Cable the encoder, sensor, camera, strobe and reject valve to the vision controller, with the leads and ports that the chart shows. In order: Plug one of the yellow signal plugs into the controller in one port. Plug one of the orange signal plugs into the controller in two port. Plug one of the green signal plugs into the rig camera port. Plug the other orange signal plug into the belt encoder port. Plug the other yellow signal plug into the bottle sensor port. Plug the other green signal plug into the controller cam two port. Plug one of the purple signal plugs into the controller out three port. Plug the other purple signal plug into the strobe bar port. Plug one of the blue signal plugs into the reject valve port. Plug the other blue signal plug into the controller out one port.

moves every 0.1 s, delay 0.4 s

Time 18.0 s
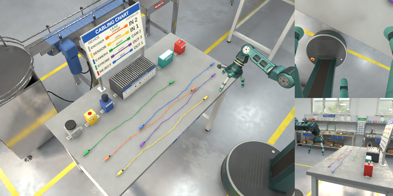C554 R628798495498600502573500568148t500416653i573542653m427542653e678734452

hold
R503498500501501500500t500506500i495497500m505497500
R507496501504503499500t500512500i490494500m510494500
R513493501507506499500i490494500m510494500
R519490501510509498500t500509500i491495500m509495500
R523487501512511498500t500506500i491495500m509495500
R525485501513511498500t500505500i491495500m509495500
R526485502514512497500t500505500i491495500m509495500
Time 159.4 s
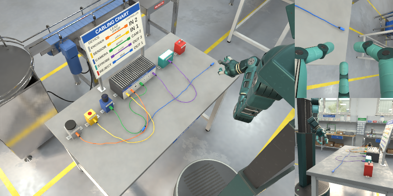C554 R618772506491564576582462542042t500471652i525515653m475515652e618749409

B525500477
R500502503 B535499465
B544498453
B552498446
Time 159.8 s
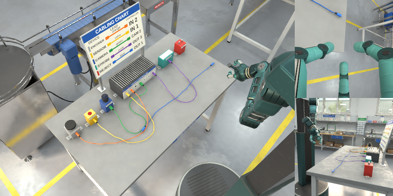C554 R631771499496564577585462536042t500471652i525515653m475515652e622749404

R501501502 B559497442
B563497438
B565496436
B565496435
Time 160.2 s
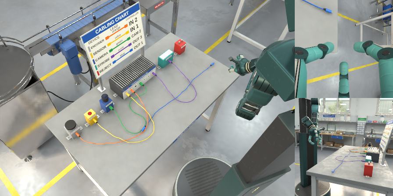C554 R638772511504564577588462527042t500471652i525515653m475515652e621749417

B563496437
B559497442
B554497447
B546497454
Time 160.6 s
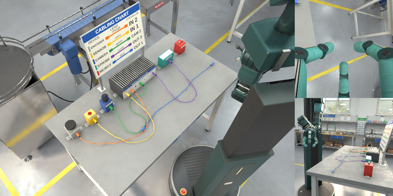C554 R656772532518564575592462510042t500471652i525515653m475515652e622749442

B538498463
B528499475
R499498498 B516499486
R498498498
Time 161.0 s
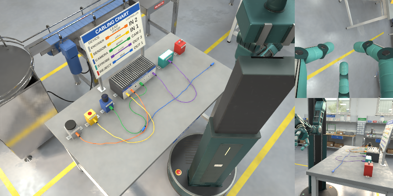C554 R677772548531564570592462494042t500471652i525515653m475515652e627749466

hold
hold
hold
hold
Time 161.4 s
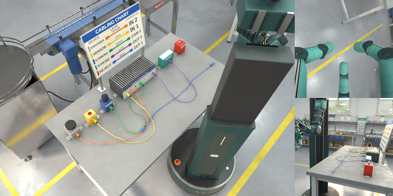C554 R689772555537565567591462486042t500471652i525515653m475515652e631749477

R492504502499501501500
R482507499497502501500
R470510497496502502500
R461513496495503503500
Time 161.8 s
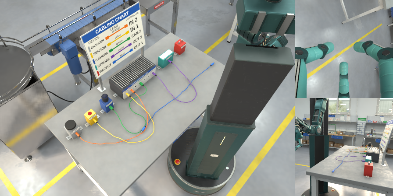C554 R688772553537564567591462486042t500471652i525515653m475515652e631749477

R455517496494504503500
R453519497494504504500
R452519497494504504500
R452518496495504504500
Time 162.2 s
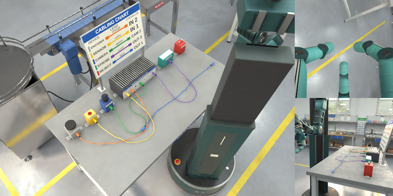C554 R683774554538567564591462485042t500471652i525515653m475515652e626750475

R452518495497504502500
R451519495499504501500
R450519495502504499500
R451519494504503498500
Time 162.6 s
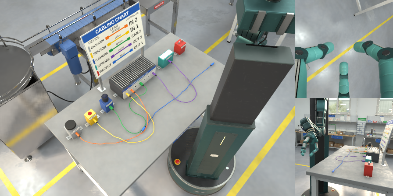C554 R660783552538575554592466482042t500471652i525515653m475515652e615751467

R451519494505503497500
R452519495505504497500
R454520496505504497500
R458522497505503496500
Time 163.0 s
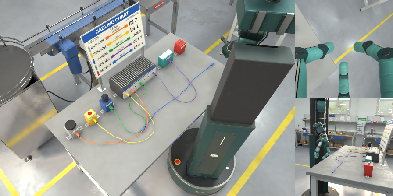C554 R638791550541576550591467476042t500471652i525515653m475515652e610751455

R469524499506503495500
R482525502507502496500
R493522503505501497500
R500516502503501497500
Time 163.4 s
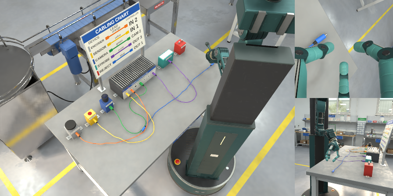C554 R620798548547571552588464469042t500471652i525515653m475515652e615750447

R501508501
R501503500
hold
hold
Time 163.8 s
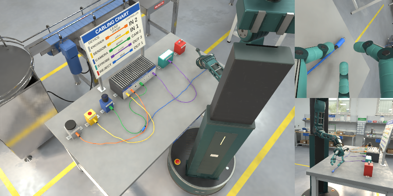C554 R609810548555562556584460462042t500471652i525515653m475515652e618750451

R505506505501500500500t500502500i497498499m502499500
R510511510t500505500i495497499m504498500
R511512511i495497500
R509511510t500505500i496498500m504498500
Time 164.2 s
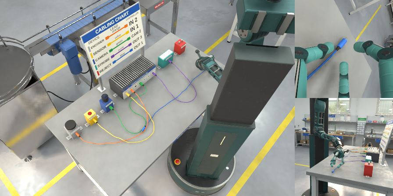C554 R609812549556560557583460461042t500471652i525515653m475515652e618751452

R506508507t500505500i496498500m504498500
R504505504t500505500i496497500m504498500
Rt500504500i496498500m504498500
R501502500500500500500t500504501i496498500m503498501
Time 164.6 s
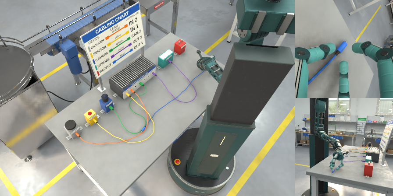C554 R612815551556560557583460460036t500474652i522513652m477513652e616751454

Rt500504501i496497500m503498501
Rt500504501i496497500m503498501
R500502500t500505500i496497500m504498500
Ri495497500m505497500
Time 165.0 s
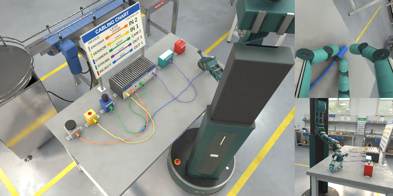C554 R615818554556560557583460460023t500481652i517510653m482510652e615751456

R500503500t500500499i495497500m500500499
R500504500i495497500m500500499
R500505500i495497499
R500506499i495497499
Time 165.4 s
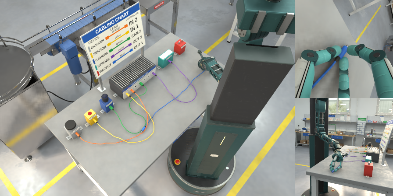C554 R615818554556559558583460460013t500486653i513507653m486508653e615751456

R500506499t500510496i487493492m512493494
R500507499t500521488i476486480m525486483
Rt500529481i468482468m534480471
Rm533481472
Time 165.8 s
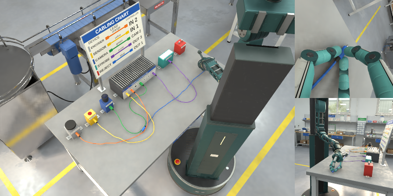C554 R615818554556559558583460460009t500486652i507504653m487508652e615751456

Rt500526482
R500507498i471483471
Ri489493492
Ri512507506
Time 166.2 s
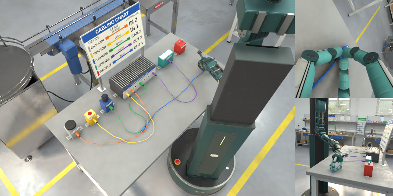C554 R615818555556558558583460460003t500488651i504503651m488507651e615751456

Ri516509508
Rt500524484
Ri502501501
Ri494496497
hold
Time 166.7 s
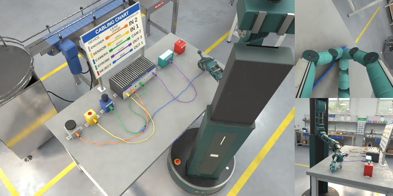C554 R615818555556558559583460460001t500490650i503502649m489506651e615751456

hold
hold
hold
R503500502
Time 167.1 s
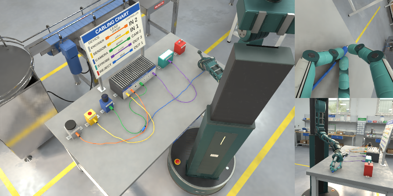C554 R615818555556559558583460460008t500491649i513508655m489507651e615751456

R507494506
R513489518500498500500
R517487528500495500500
R519489532500494500500
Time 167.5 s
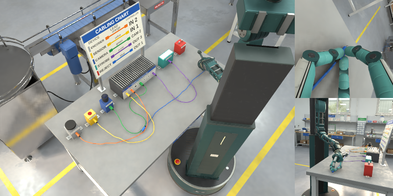C554 R615818555556559558583460460005t500491649i509505653m489507651e615751456

R519493534500494500500
R520494535500493500500
R520494535499493500500
R519494535499493500500
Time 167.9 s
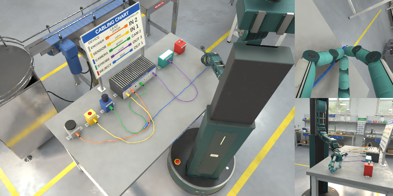C554 R620815562554560559584460463004t500492649i509505653m489507651e613752459

R519494534500494500500
R517495530500494500500
R515496525499495500500
R511497519499496501500
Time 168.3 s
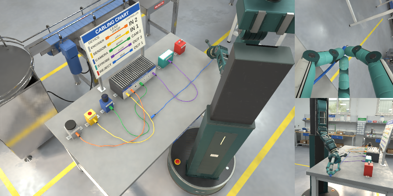C554 R629811579547560564588460473004t500492649i509505653m489507651e613751472

R507497513
R504498507500499500500
hold
hold
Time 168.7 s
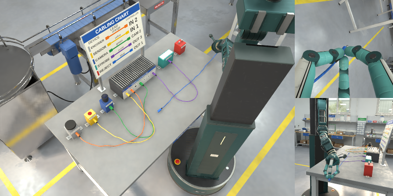C554 R637809591541561568590460481004t500492649i509505653m489507651e616749485

hold
hold
hold
R499501500
hold
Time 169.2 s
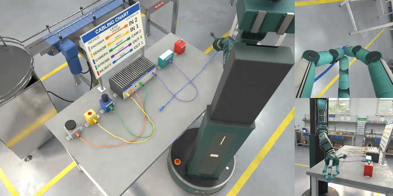C554 R638809594540561568590461482004t500492649i509505653m489507651e618747489

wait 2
R496499499500497500500
R492498497500493500500
R487497494499490500500
R482496493499487501500
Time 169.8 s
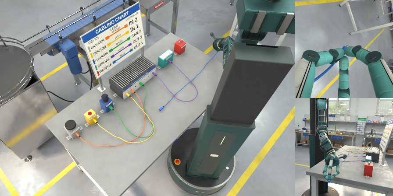C554 R638809594540561568590461482004t500492649i509505653m489507651e618747489

R479495493499484501500
R478495493499483500500
R478495492499482500500
R478496492499482500500
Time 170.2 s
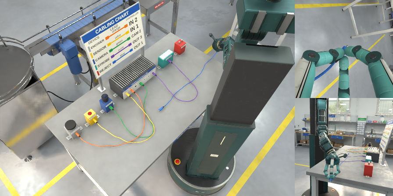C554 R635808593535561571591461489004t500492649i509505653m489507651e618748488

R478496493498483501500
R477495493498483501500
R477495493499482500500
R476496492499482500500
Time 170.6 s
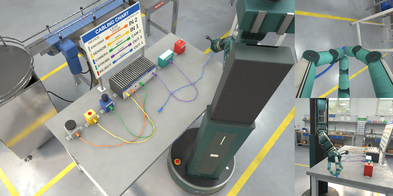C554 R624806590514563577591461515004t500492649i509505653m489507651e617749485

R474496490499482500500
R472497488500482500500
R469499485500482500500
R467500483500483500500
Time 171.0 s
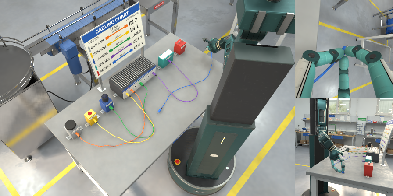C554 R615804587496564577585462536004t500492649i509505653m489507651e618749486

R466501482501483501500
R466501482501482501500
R467503485500483501500
R471506491501484501500
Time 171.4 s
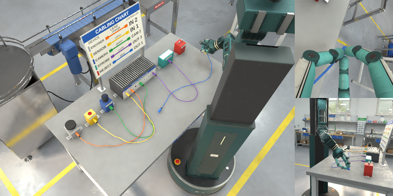C554 R600803581473565571570462561004t500492649i509505653m489507651e617749486

R476510500501486501500
R482512509501489501500
R487509512501493501500
R490504510
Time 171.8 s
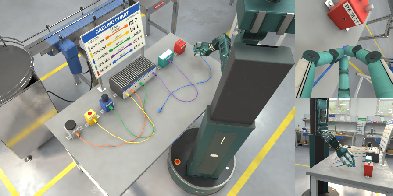C554 R584803573455563563552462576004t500492649i509505653m489507651e614749486

R494501505
hold
hold
hold
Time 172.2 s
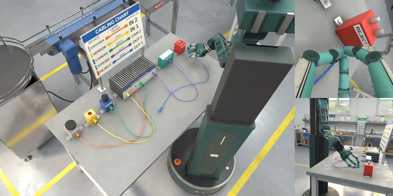C554 R575808575444561555539461583004t500492649i509505653m489507651e613746495

hold
hold
R500500501500499500500
R498500502
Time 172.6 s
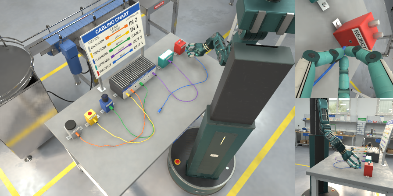C554 R574808577444561555539461583004t500492649i509505653m489507651e613745497

R497500503501499501500
R496501504501499501500
R497501504501499501500
R497500503
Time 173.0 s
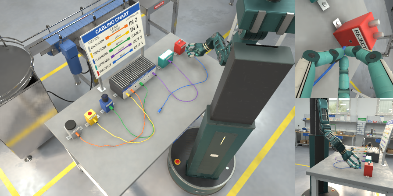C554 R574808577443561555539461584004t500492649i509505653m489507651e613745497

R497500503
R496499504
R496499503
R496499504
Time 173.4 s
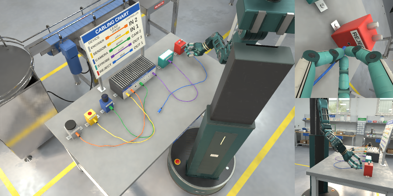C554 R572808578442560555538460584004t500492649i509505653m489507651e613744500

R495499505
R495499506
R493498507
R492498508
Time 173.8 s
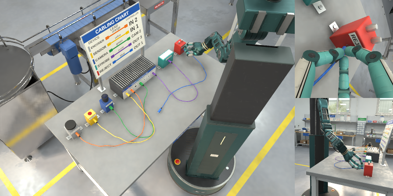C554 R571808579442560555538460584004t500492649i509505653m489507651e612743501

R491498509
R491498510
R492499508
hold
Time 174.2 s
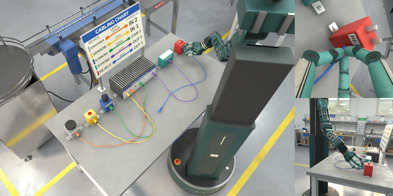C554 R570809580442561554538461584004t500492649i509505653m489507651e612742502

R493499508501499501500
hold
hold
hold
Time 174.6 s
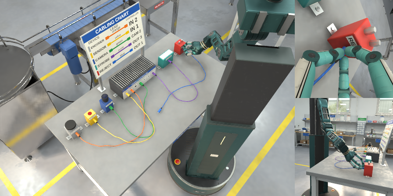C554 R569808581442561554538461584004t500492649i509505653m489507651e611742504

R497500503t500512493m518490488
R501499499t500499500m501500500
R506494495i501501500m499500500
R511487490t500498500i502501500m499501500
R517478483t500497500i503502500m497502500
